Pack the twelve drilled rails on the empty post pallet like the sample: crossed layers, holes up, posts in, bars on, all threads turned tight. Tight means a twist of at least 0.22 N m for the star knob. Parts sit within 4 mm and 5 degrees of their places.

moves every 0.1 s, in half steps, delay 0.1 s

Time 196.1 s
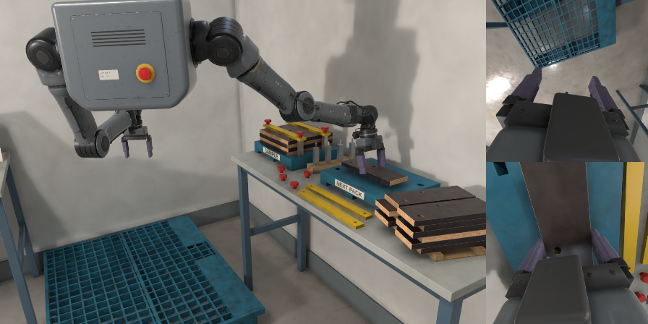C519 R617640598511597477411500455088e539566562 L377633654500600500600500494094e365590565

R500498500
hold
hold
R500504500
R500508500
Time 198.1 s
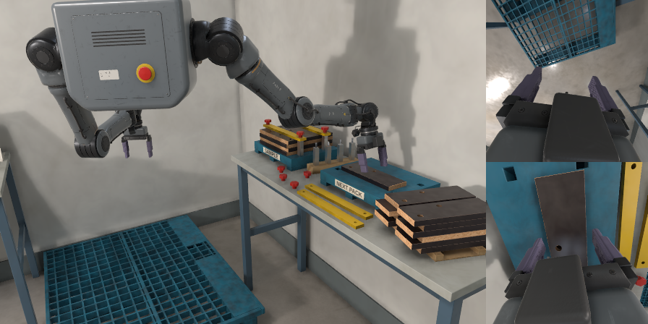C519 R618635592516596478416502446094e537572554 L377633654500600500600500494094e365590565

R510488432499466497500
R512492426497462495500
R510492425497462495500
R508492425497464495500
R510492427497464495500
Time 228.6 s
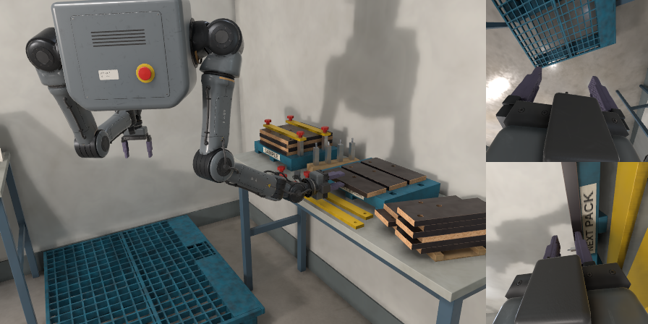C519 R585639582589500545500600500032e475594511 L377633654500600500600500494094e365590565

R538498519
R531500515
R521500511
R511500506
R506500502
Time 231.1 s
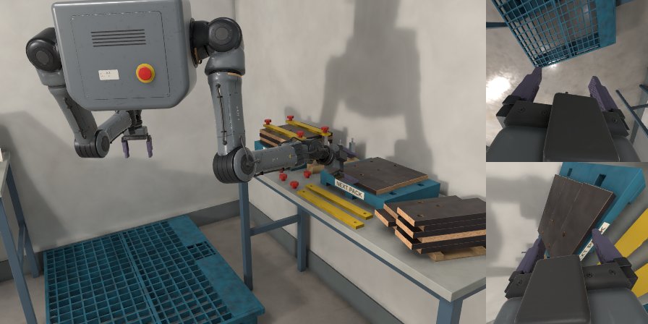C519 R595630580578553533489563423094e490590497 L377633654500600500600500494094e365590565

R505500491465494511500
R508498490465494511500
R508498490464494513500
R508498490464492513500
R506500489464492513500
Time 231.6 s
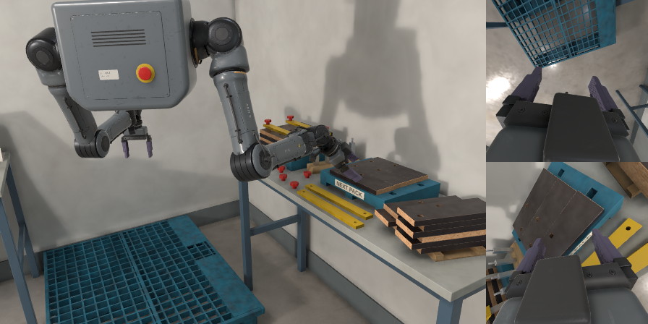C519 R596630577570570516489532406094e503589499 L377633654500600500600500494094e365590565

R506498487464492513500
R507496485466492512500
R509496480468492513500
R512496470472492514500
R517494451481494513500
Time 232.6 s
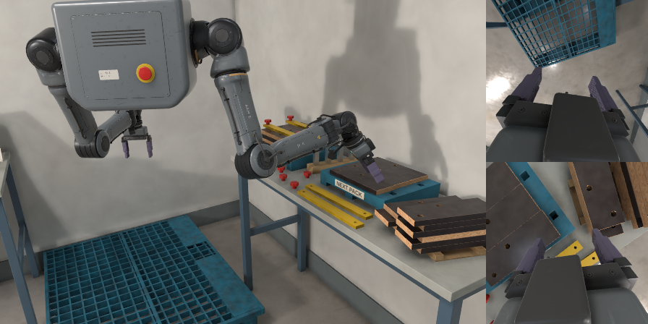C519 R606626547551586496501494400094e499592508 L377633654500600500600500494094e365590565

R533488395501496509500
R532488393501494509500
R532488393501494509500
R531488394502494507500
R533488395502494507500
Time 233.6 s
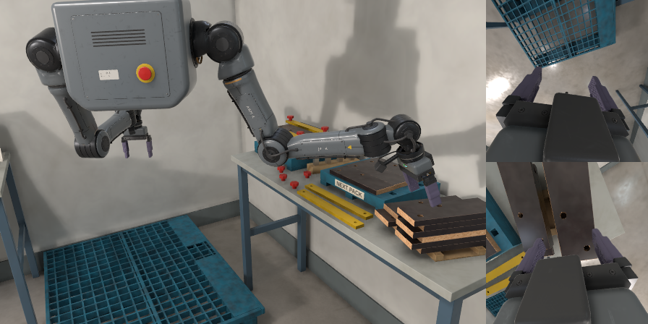C519 R622620495538592505515500401094e521588527 L377633654500600500600500494094e365590565

R503500484
hold
hold
hold
R512504502
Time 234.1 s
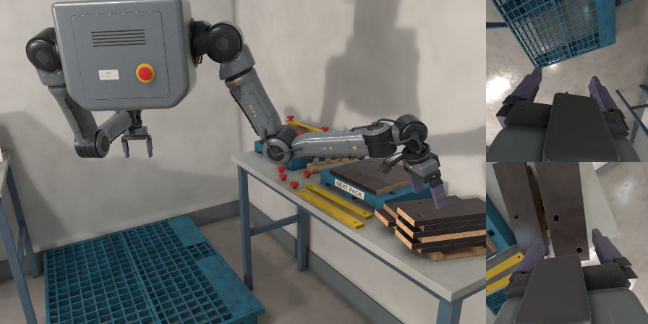C519 R623621494537593506515500401094e523587526 L377633654500600500600500494094e365590565

R528510503499502497500
R549518506500502494500
R561524508501500492500
R556526508500500494500
R542526506
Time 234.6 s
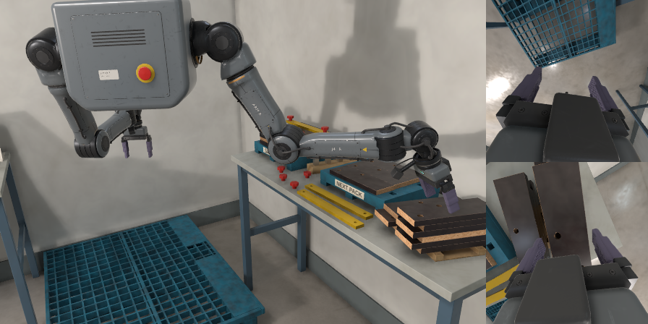C519 R635626495541591506515500401094e528584521 L377633654500600500600500494094e365590565

R520528503501500498500e508492482
R506526500
R500522500
R499514502
hold
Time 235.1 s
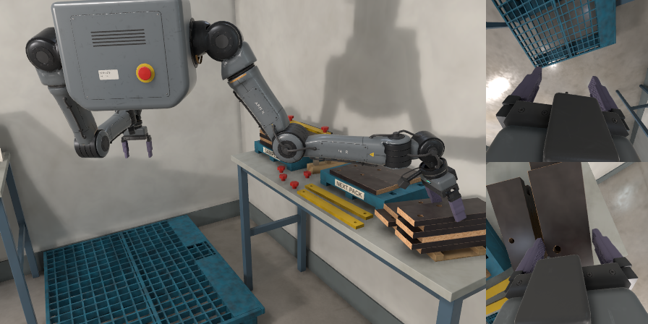C519 R638632496542591506515500401094e529583518 L377633654500600500600500494094e365590565

hold
R501500498500500500484
hold
hold
hold
hold
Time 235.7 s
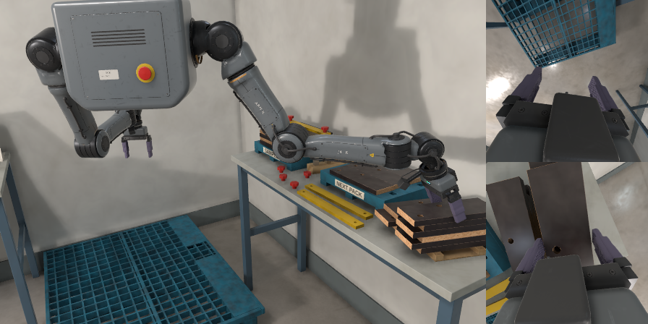C519 R638632495542591506515500401088e529583518 L377633654500600500600500494094e365590565

hold
R499498502500500500490
R499492502500500500490
R501484504
R500474519501498498500
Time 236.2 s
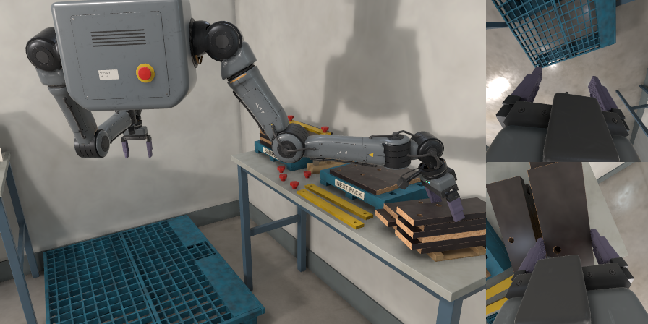C519 R638631496541591506515500401088e529583518 L377633654500600500600500494094e365590565

R495474540
R488482568500496500500
R483492587500494500500
R481500601500492500500
R481506607500492500500
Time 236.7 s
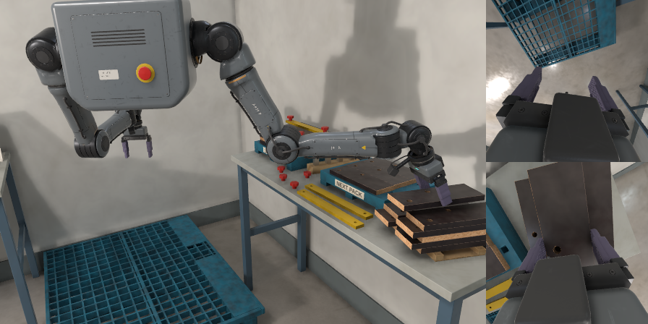C519 R634627515542591508519500402088e523587526 L377633654500600500600500494094e365590565

R480508609500492500500
R479508611501490498500
R479506611503490499500
R479506611502492501500
R482506610500492500500
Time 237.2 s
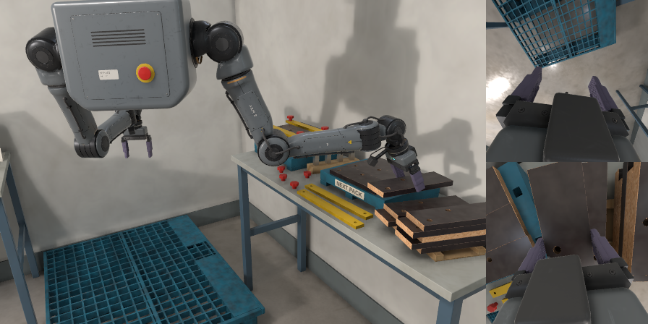C519 R628630546541591511527500404088e516590531 L377633654500600500600500494094e365590565

R481506607500492500500
R478506609500492500500
R479506611500492500500
R479506611500490500500
R480506609502490501500
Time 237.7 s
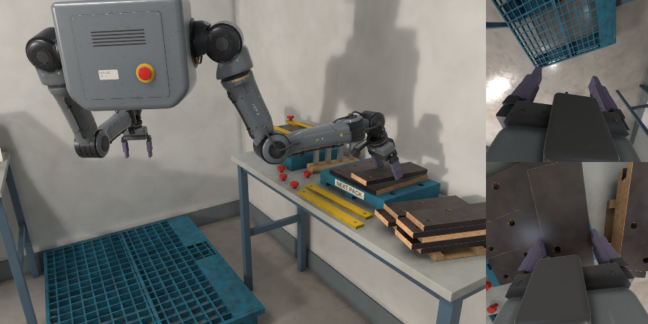C519 R622632577540591514534499406088e517589535 L377633654500600500600500494094e365590565

R480504609503492499500
R480504609501492498500
R478506611500492500500
R480504609500492500500
R481502599500492500500
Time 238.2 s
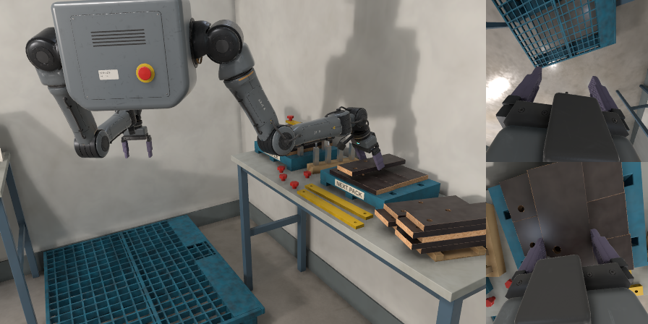C519 R616634607539591517541499409088e521586544 L377633654500600500600500494094e365590565

R485502583500492500500
R488502559
R494500536502498501500
hold
R499498504
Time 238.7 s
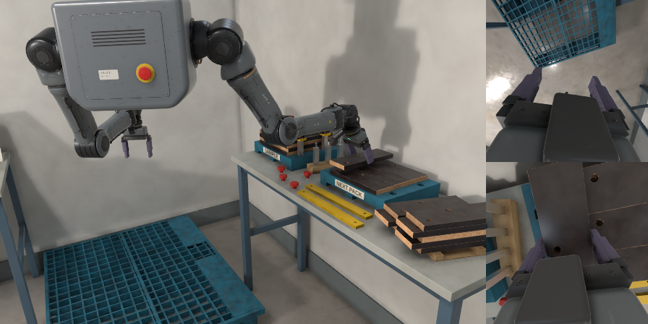C519 R613635621538591519544500410088e524582552 L377633654500600500600500494094e365590565

hold
hold
R500502500
R500508500
R500516500
R502518501
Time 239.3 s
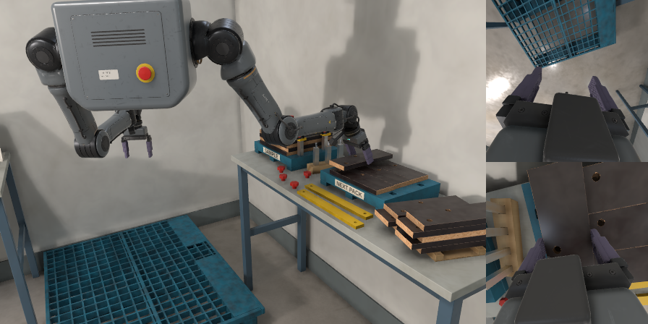C519 R613637621538591519545500410088e524582552 L377633654500600500600500494094e365590565

R502516501
R502512501500498500510
hold
hold
hold
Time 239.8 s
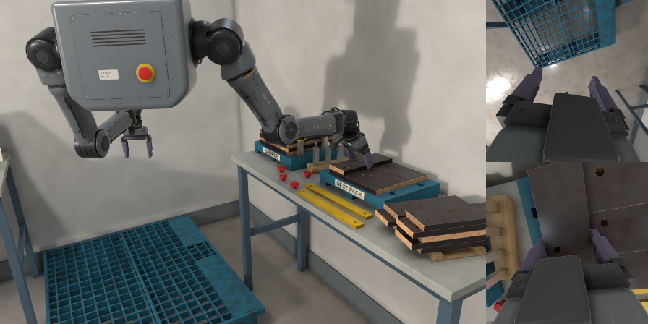C519 R613640621538591519545500411088e524582552 L377633654500600500600500494094e365590565

hold
hold
R498500499
R498494499
R501484498
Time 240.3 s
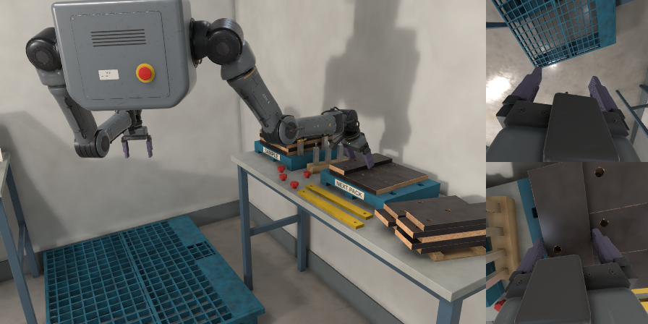C519 R613639622538591519545500411094e524582552 L377633654500600500600500494094e365590565

R501472492500502500500
R503462484
R504464463500502500500
R507468441500504500500
R511480417497506501500
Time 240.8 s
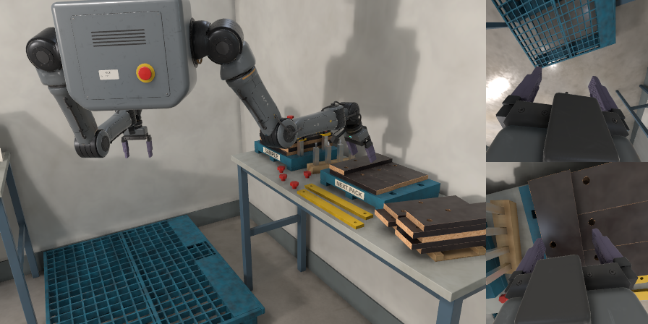C519 R614630613538591518543500410094e522585547 L377633654500600500600500494094e365590565

R512492403497508501500
R514496395499508502500
R513496393499508502500
R515496393499508502500
R514498395499508502500
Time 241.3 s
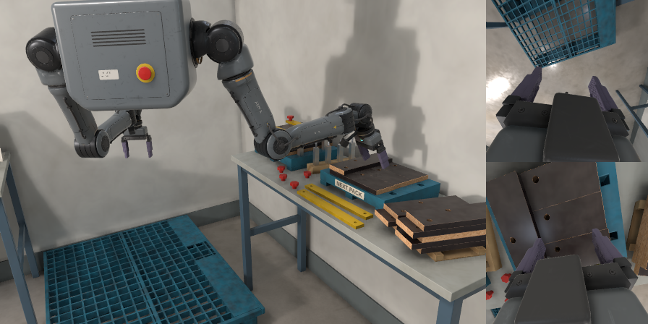C519 R618628585538591515537500407094e516589538 L377633654500600500600500494094e365590565

R514496395499508502500
R513496393497508501500
R513496393497508501500
R513496393499508502500
R514496395499508502500
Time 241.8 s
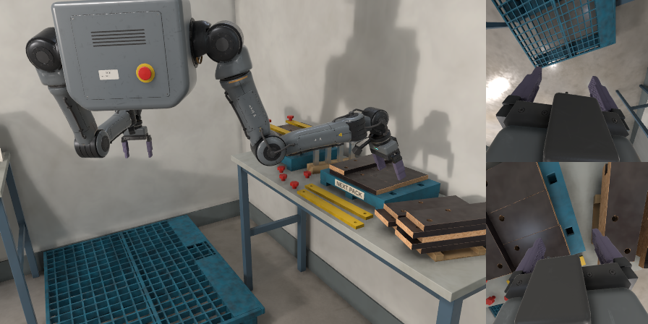C519 R622627555538592512530500404094e513591534 L377633654500600500600500494094e365590565

R514496395500508500500
R514496395500508500500
R512496394497508501500
R513496393497508501500
R515494393499508502500
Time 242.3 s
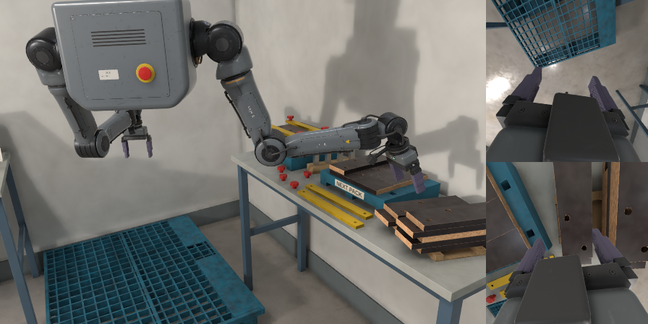C519 R626626526538592508523500403094e517590531 L377633654500600500600500494094e365590565

R514496395499508502500
R514496397500508500500
R510496406500506500500
R510496421497504501500
R508498444497504501500
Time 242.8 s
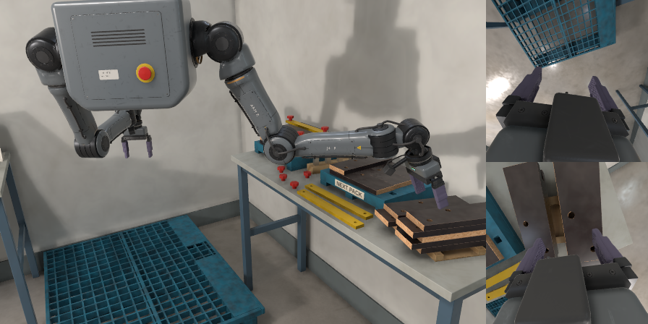C519 R629625499537593506517500401094e525586525 L377633654500600500600500494094e365590565

R505498466500504500500
R501500485
hold
hold
R512504502
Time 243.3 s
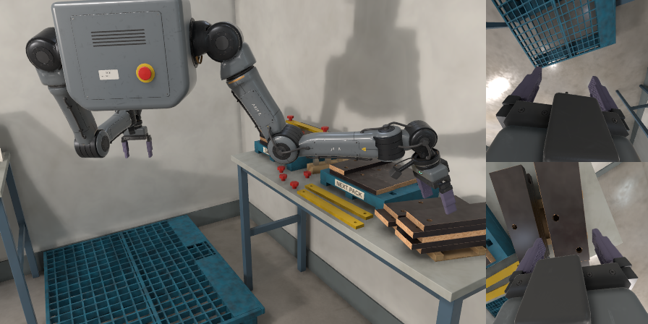C519 R630625495537593506515500401094e526585523 L377633654500600500600500494094e365590565

R528510503499500497500
R549516506500500494500
R561524508500500494500
R556526508500500494500
R542526506
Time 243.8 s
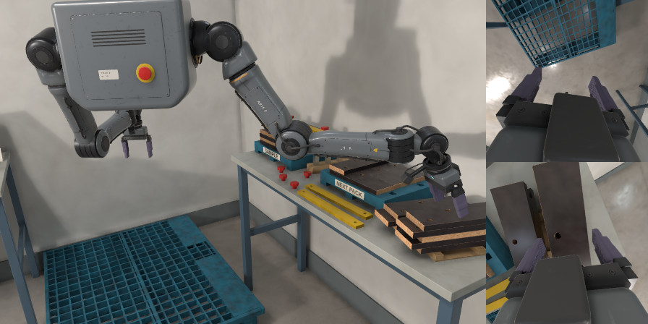C519 R643630496541591506515499401094e534580518 L377633654500600500600500494094e365590565

R520528503
R506526500501502498500
R500520500
R497514501
R500506500
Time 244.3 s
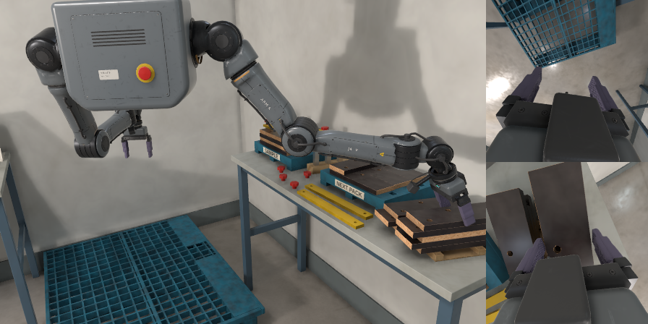C519 R645636497542591506514500401094e536578517 L377633654500600500600500494094e365590565

hold
hold
R500500500500500500484
hold
hold
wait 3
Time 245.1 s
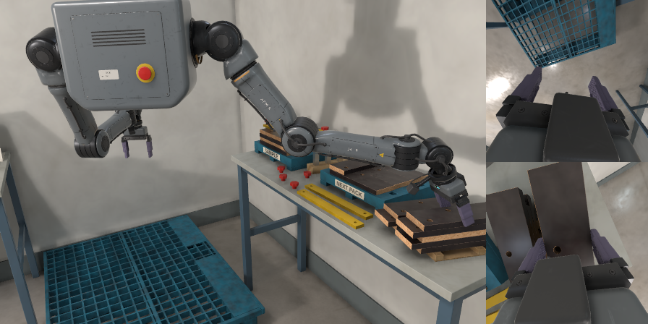C519 R646637497542591506514500401088e536578517 L377633654500600500600500494094e365590565

R500498500500500500490
R499492502500500500490
R500484506
R499474521500498500500
R495474539500496500500
R488480566501494498500
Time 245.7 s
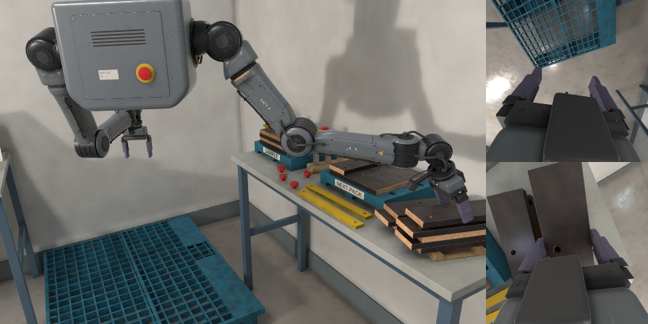C519 R645633500542591506515500401088e534580520 L377633654500600500600500494094e365590565

R483490589501492498500
R480498603500490500500
R481502607500490500500
R480504609500490500500
R479504611500488500500
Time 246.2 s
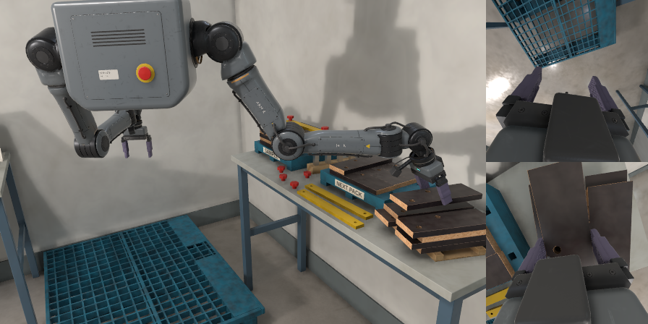C519 R640632526542591509523499403088e526585529 L377633654500600500600500494094e365590565

R480502609502490501500
R480502609502490501500
R479504611500490500500
R478504611500490500500
R480502609501490498500
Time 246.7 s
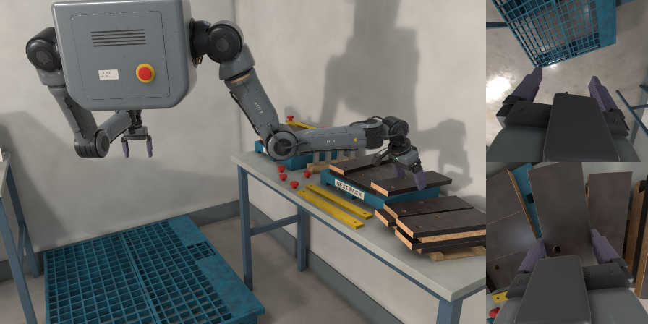C519 R633633557540591513532499405088e522587536 L377633654500600500600500494094e365590565

R480502609501488498500
R478504609502490501500
R478504609502490501500
R481502599500490500500
R485500583500492500500
